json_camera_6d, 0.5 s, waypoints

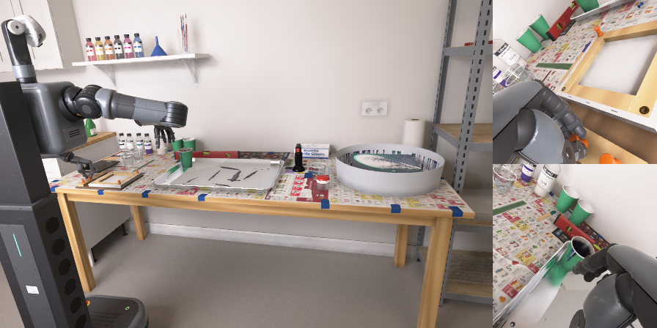R -440 -110 1621, 4 95 32, 16 -32 93, 96, tips 17 -13 122, 29 104 124, 6 107 125, -18 107 121. L -899 68 1747, 10 92 37, -70 33 -63, 3, tips 16 -38 122, 24 -57 124, 6 -58 125, -13 -40 61. Base. Camera 603, -6 -95 -31
{"right": {"position": [-0.440, -0.110, 1.621], "rotation": [-0.986, -0.017, 0.163, 0.160, -0.318, 0.934], "gripper": 0.096, "thumb": [0.017, -0.013, 0.122], "index": [0.029, 0.104, 0.124], "middle": [0.006, 0.107, 0.125], "ring": [-0.018, 0.107, 0.121]}, "left": {"position": [-0.899, 0.068, 1.747], "rotation": [0.703, 0.194, -0.684, -0.703, 0.331, -0.629], "gripper": 0.003, "thumb": [0.016, -0.038, 0.122], "index": [0.024, -0.057, 0.124], "middle": [0.006, -0.058, 0.125], "ring": [-0.013, -0.040, 0.061]}, "base": [0.000, 0.000, 0.000]}

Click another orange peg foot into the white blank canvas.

{"right": {"position": [-0.440, -0.110, 1.621], "rotation": [-0.986, -0.017, 0.164, 0.160, -0.318, 0.934], "gripper": 0.096, "thumb": [0.017, -0.013, 0.122], "index": [0.029, 0.106, 0.124], "middle": [0.006, 0.107, 0.125], "ring": [-0.018, 0.107, 0.121]}, "left": {"position": [-0.901, 0.061, 1.745], "rotation": [0.703, 0.195, -0.684, -0.703, 0.331, -0.629], "gripper": 0.000, "thumb": [0.024, -0.081, 0.095], "index": [0.022, -0.031, 0.111], "middle": [0.006, -0.033, 0.109], "ring": [-0.013, -0.041, 0.057]}, "base": [0.000, 0.000, 0.000]}
